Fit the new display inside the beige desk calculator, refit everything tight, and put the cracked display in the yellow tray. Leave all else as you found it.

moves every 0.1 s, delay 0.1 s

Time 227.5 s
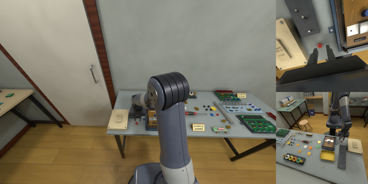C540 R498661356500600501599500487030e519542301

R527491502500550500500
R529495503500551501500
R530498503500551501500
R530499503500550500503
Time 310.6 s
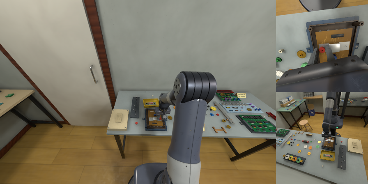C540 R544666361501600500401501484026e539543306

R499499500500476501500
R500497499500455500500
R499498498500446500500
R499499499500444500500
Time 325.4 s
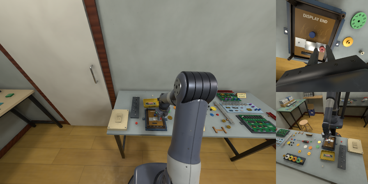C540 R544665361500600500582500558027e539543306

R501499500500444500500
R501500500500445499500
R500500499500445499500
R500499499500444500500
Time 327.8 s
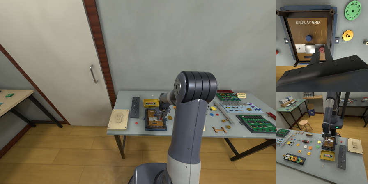C540 R544665361500600500599500514019e539543306

R500499498500555501500
R500499498500555501500
R499499498500556501500
R499499498500555501500
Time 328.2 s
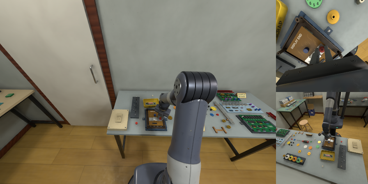C540 R544665361500600500577500436019e539543306

R500499498500556501500
R500499499500556501500
R499499499500555501500
R499499499500555501500
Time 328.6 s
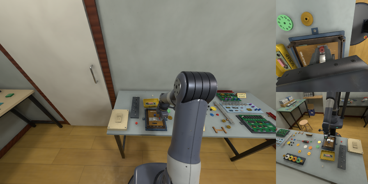C540 R544665361500600500503500400018e539543306

R499499499501555501500
R500499499501555500500
R500499499500555500500
R500499499500555501500
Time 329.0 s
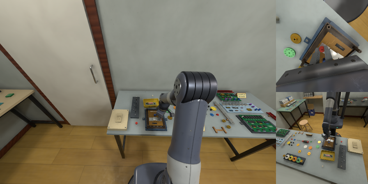C540 R544666361500600500428500431018e539543306

R500499499500551501500
R500499499500532500500
R500499499500511500500
hold
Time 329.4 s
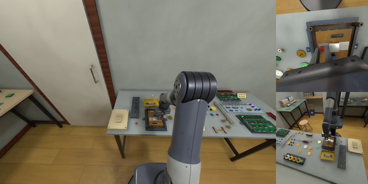C540 R544666361500600500401500483018e539543306

hold
R500499499500500500510
R500499499500500500509
hold
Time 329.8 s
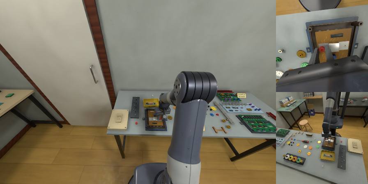C540 R544665361500600500401500484027e539543306

hold
R501499500500487500500
R501499500500465500500
R500500499500450500500
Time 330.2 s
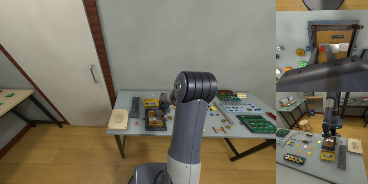C540 R544665361500600500405500469027e539543306

R500500499500445500500
R500499499500445500500
R501499499500445499500
R501500499500446499500
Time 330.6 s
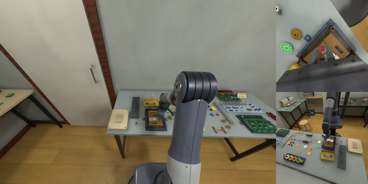C540 R544665361500600500458500409027e540543306

R500500500500445500500
R500499500500445500500
R500499499500445500500
R500500499500445499500
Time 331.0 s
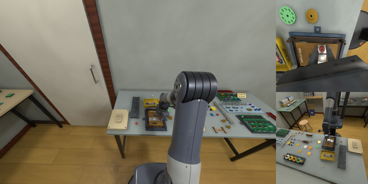C540 R544665361500600500539500408027e539543306

R501500499500445499500
R500499499499445500500
R500499499499445500500
R500500500500444500500
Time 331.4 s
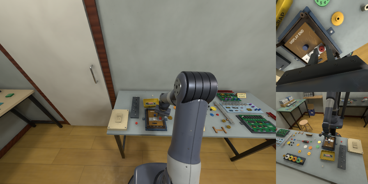C540 R544665361500600500595500467027e540543306

R501500500500444500500
R501499500500445499500
R500499499500445499500
R500499499500445500500
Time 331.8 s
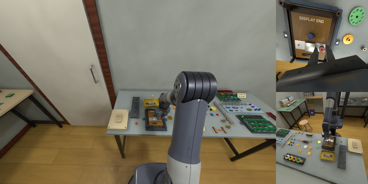C540 R544665361500600500587500549027e540543306

R501500499500445500500
R501500500500445500500
R500500500500445500500
R500499499500445500500
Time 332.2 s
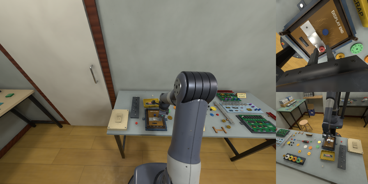C540 R544665361500600500522500598027e540543306

R500499499500445499500
R500499499500444499500
R500500500500445500500
R501500500500458500485
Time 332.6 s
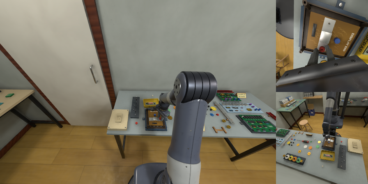C540 R544665361500600500442500581027e539543306

R501500499500479500500
R500499499
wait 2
R500499499500500500492
R500499499500513500500
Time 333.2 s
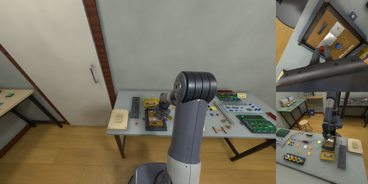C540 R544665361500600500421500561018e539543306

R500499499500535500500
R500499499500550500500
R500499499501555501500
R500499499501555501500
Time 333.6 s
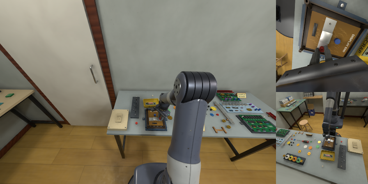C540 R544665361500600500456500590018e539543306

R500499499500555500500
R500499499500555500500
R500499499500555501500
R500499499500556501500
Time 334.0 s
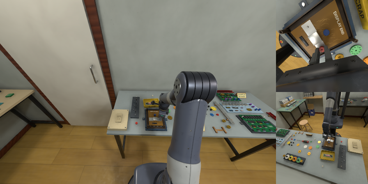C540 R544665361500600500537500593018e539543306

R500499499500555501500
R500499499500555500500
R500499499501555500500
R500499499501555501500
